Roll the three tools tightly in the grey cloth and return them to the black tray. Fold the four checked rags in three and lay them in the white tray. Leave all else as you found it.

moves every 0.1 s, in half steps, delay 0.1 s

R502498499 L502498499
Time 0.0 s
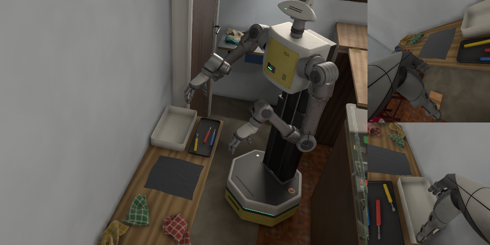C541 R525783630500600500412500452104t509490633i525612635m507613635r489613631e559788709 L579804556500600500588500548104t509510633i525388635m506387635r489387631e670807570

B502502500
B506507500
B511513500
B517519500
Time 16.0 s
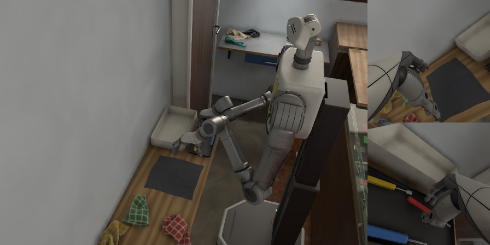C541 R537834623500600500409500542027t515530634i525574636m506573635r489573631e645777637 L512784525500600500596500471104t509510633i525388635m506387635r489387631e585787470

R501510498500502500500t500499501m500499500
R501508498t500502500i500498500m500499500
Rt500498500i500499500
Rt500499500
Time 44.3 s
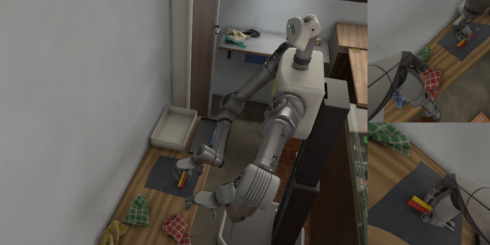C541 R504836525500600500404500527024t515530634i525570635m507571635r488569632e570766595 L526801454500600500590500455104t509510633i525388635m506387635r489387631e556680393

Rt500506499
Rt500503500i500498500m500499500r500499500
Rt500501500i500501500m500501500r500501500
Rt500500499
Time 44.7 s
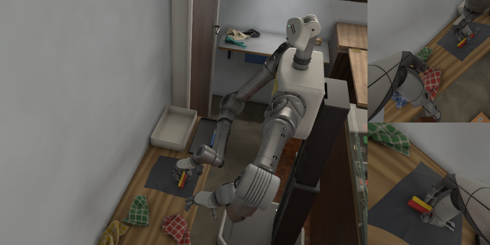C541 R504836525500600500404500527025t515529635i525570636m507571635r488569631e570766595 L526801454500600500590500455104t509510633i525388635m506387635r489387631e556680393

Ri500501500m500501500r500501500
Rt500499500i500501500m500501500r500502500
Rt500499500i500501500m500502500
Rt500497500i500502500m500503500r500503500
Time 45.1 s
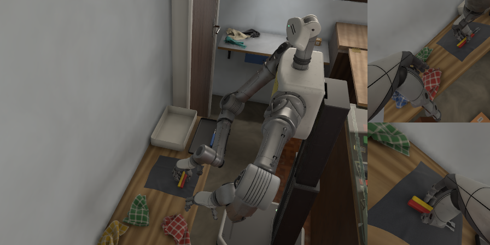C541 R504836525500600500404500527028t515528634i525572636m507572635r488571631e570766595 L526801454500600500590500455104t509510633i525388635m506387635r489387631e556680393

Rt500498500i500502500
Rt500499500i500502500r500504500
hold
hold
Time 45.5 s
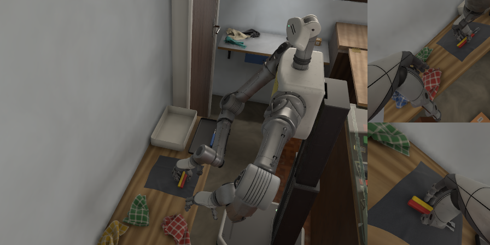C541 R504836525500600500404500527032t515526634i525574636m507575635r488575631e570766595 L526801454500600500590500455104t509510633i525388635m506387635r489387631e556680393

hold
R502490501
R502482501
R503478503e489492505
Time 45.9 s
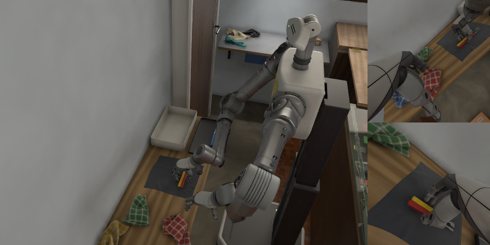C541 R504835524500600500404500526032t515526634i525575636m507575635r488576631e570766595 L526801454500600500590500455104t509510633i525388635m506387635r489387631e556680393

R503476505
R503474505
R504476507
R508478514
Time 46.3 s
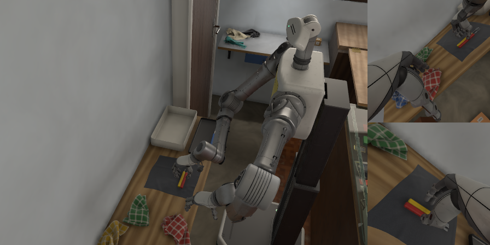C541 R505830525500600500404500527032t515526634i525575636m507575635r488576631e569765598 L526801454500600500590500455104t509510633i525388635m506387635r489387631e556680393

R515482525
R524484543
R532484560e512502561
R538484573e517498574
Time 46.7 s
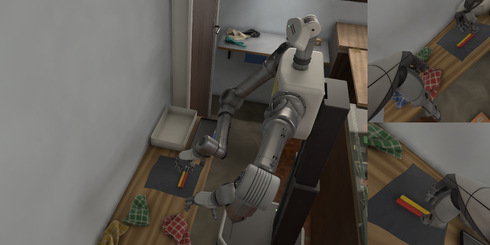C541 R508826532500600500404500527032t515526634i525575636m507575635r488576631e570766604 L526801454500600500590500455104t509510633i525388635m506387635r489387631e557680393

R542484580e525498580
R545488585e532498583
R546490587e536496582
R543492584e537492577
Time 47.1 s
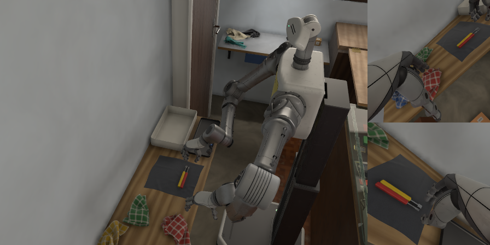C541 R517823550500600500404500526032t515526634i525575636m507575635r488576631e576765623 L527801454500600500590500455104t509510633i525388635m506387635r489387631e556680394

R542496580e538490573
R538500575e538486566
R538504573e540484564
R539508577e544482565
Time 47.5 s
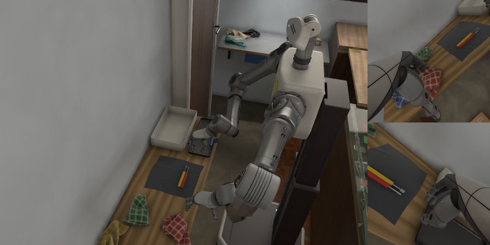C541 R526822567500600500404500526032t515526634i525575636m507575635r488576631e586763639 L526801454500600500590500455104t509510633i525388635m506387635r489387631e557680393

R540512580e548480566
R542516580e552476563
R540516580e551472561
R539516577500498500500
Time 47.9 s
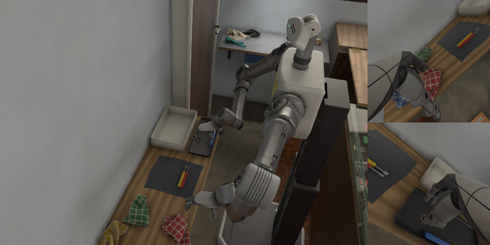C541 R534825584500600500404500527032t515526634i525575636m507575635r488576631e597759654 L527801454500600500590500455104t509510633i525388635m506387635r489387631e556680393

R535516571
R531516562
R527514555e531474533
R521512542
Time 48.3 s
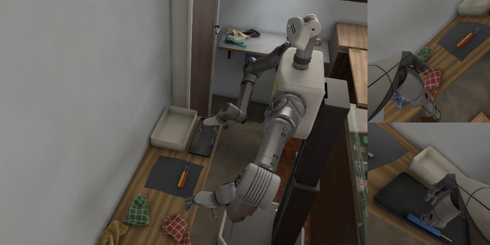C541 R542829598500600500403500526032t515526634i525575636m507575635r488576631e608753664 L527801454500600500590500455104t509510633i525388635m506387635r489387631e556680393

R516508529
R510504516500498500500
hold
hold
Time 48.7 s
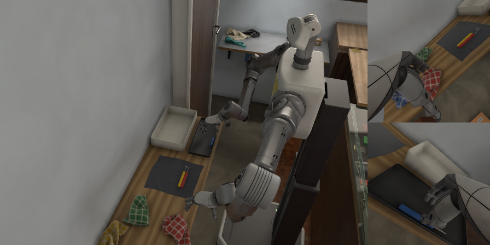C541 R544830604500600500403500525032t515526634i525575636m507575635r488576631e613750668 L527801454500600500590500455104t509510633i525388635m506387635r489387631e556680393

hold
hold
R500504500
R499508498
R501508498
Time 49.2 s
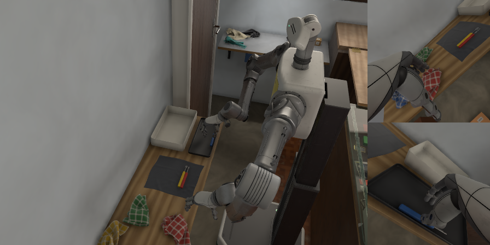C541 R544831603500600500403500525032t515526634i525575636m507575635r488576631e613750668 L526801454500600500590500455104t509510633i525388635m506387635r489387631e556680393

R501510498
R501510498
R501506498
R502506499t500501500
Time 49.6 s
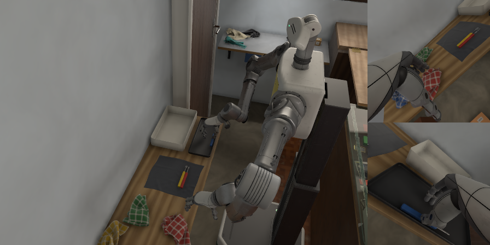C541 R544833602500600500403500525032t515526634i525575636m507575635r488576631e612751667 L527801454500600500590500455104t509510633i525388635m506387635r489387631e556680394

hold
hold
R499506502
R495506503
R491506506
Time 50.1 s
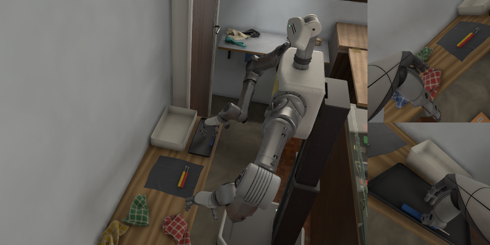C541 R543833602501600500403501525033t514526634i525575636m507575635r488576631e612751667 L527801454500600500590500455104t509510633i525388635m506387635r489387631e556680394

R487506507
R486506508t501505500
R487506507
R491506504t501506500
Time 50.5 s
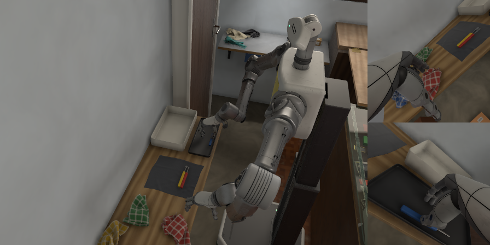C541 R541833603501600500403501525035t514523634i525575636m507575635r488576631e610751667 L527801454500600500590500456104t509510633i525388635m506387635r489387631e556680394

R495506503t501507500
R497506505t501508499
hold
Rt501507499
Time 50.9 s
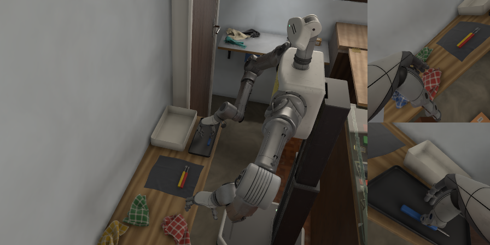C541 R539833604501600500403501525033t514525635i525575636m507575635r488576631e610751667 L527801454500600500590500455104t509510633i525388635m506387635r489387631e556680394

R502506501
hold
Ri500497500m500498500r500498500
R502500501t500502500i500494500m500495500r500495500e494498502
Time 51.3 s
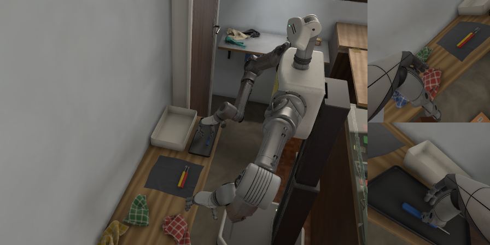C541 R539833604501600500403501525027t515531634i525575636m507575635r488576631e610751667 L527801454500600500590500455104t509510633i525388635m506387635r489387631e556680394

R504496501t500499500i500499500m500499500r500495500
R504492501t500504499i500498499m500499499
R506490498t500505499i500497499m500499499
R509494496t500505499r500499500
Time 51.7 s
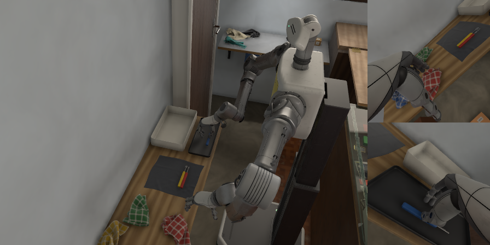C541 R539832604500600500403500525023t516532634i525571635m507572635r488571631e609750667 L526801454500600500590500455104t509510633i525388635m506387635r489387631e557680393

R513498494t499497501i500499501m500498501
R517500495t499499500i500501500m499500500
R519500495t500502500i500499500m500499500
R517502495t500498501i500501500m500499500
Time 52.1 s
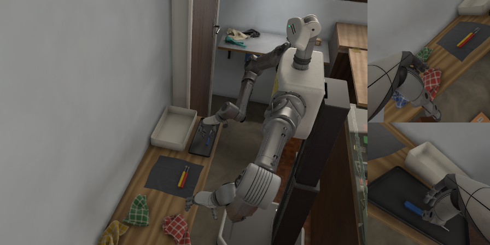C541 R541831602500600500403500525019t516534634i525569635m507570635r488570631e610751667 L527801454500600500590500456104t509510633i525388635m506387635r489387631e557680393

R511502495
R508504498i500501500
R504508499
R502512501
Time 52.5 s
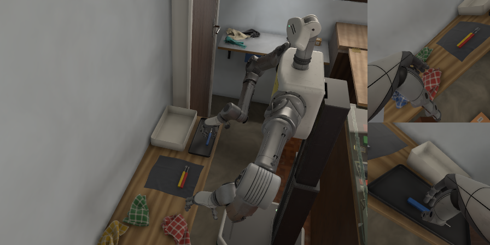C541 R544832601500600500403500525021t516532634i525569635m507569635r488570631e612752667 L527801454500600500590500456104t509510633i525388635m506387635r489387631e557680393

R502514501
R502514501
R502510501
hold
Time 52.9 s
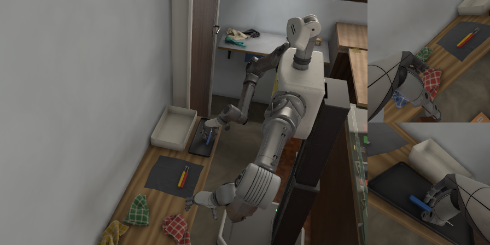C541 R544835601500600500403500525021t516532635i525569635m507569635r488570631e612753665 L526801454500600500590500455104t509510633i525388635m506387635r489387631e557680393

hold
Rt501503500i500499500m500498500r500498500
Rt501506500i500496500m500495500r500495500
hold
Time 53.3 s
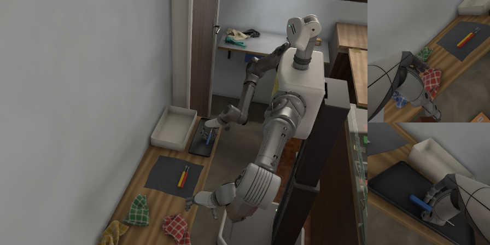C541 R544836601500600500403500525018t516534635i525568635m507567635r488567631e613753665 L527801454500600500590500455104t509510633i525388635m506387635r489387631e557680393

R501502502t501506500i500496500m500495500r500495500
Rt501506500i500496500m500495500r500495500
Rt500502499i500495500m500495500r500495500
Rt501505499i500499500m500499500r500496500
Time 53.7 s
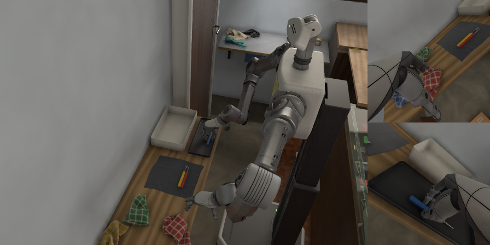C541 R544835601500600500403500525011t516536636i525564636m507563636r488562631e612753665 L527801454500600500590500455104t509510633i525388635m506387635r489387631e557680393

Rt501511497i499498499m500499499r500499500
Rt502517495i499496498m500498498r500498499
Rt502519494i499493497m499496498
Rt502517494
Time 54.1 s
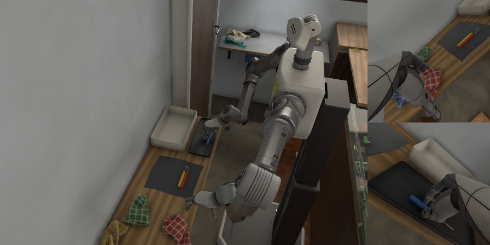C541 R544836601500600500403500525010t516538635i525564635m507563635r488561632e612753665 L527801454500600500590500455104t509510633i525388635m506387635r489387631e557680393

Rt502517495i499492497m500495498
Rt501516495
Rt501516495
Rt501516495
R502500501t501516495
R502494501t501516495e492494502
R502488501t501516495
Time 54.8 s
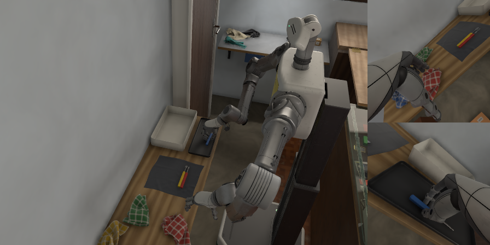C541 R544836601500600500403500525009t516538635i525564635m507563635r488561631e612754665 L527801454500600500590500455104t509510633i525388635m506387635r489387631e557680393

R501482502t501516495
R502478499t501516495
R502476499t501516495
R500478500t501516495
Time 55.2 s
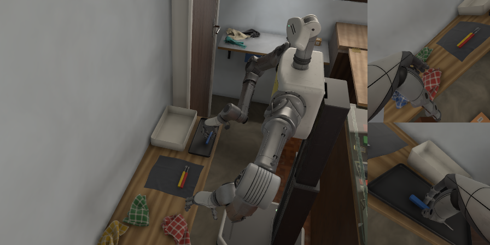C541 R544832601500600500403500525009t516538635i525564635m507563635r488561631e612752666 L526801454500600500590500455104t509510633i525388635m506387635r489387631e557680393

R499480498t501516495
R499482496t501516495
R494484487t501516495
R487486474t501516495e471506485
